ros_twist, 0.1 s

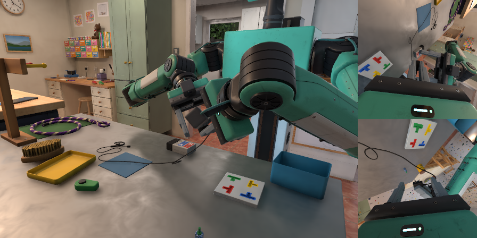R 589 26 161, 44 68 -58, -60 71 37, 72. L 612 46 163, -39 -69 -61, -21 -58 79, 9. Camera 1002 281 318, -75 -59 -28, -62 78 1

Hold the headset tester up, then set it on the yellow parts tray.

right_twist: {linear: {x: -0.078, y: -0.128, z: 0.063}, angular: {x: 0.09, y: 0.29, z: -0.22}}
right_gripper: {position: 0.072}
left_twist: {linear: {x: 0.000, y: 0.000, z: 0.000}, angular: {x: 0.00, y: 0.00, z: 0.00}}
left_gripper: {position: 0.000}
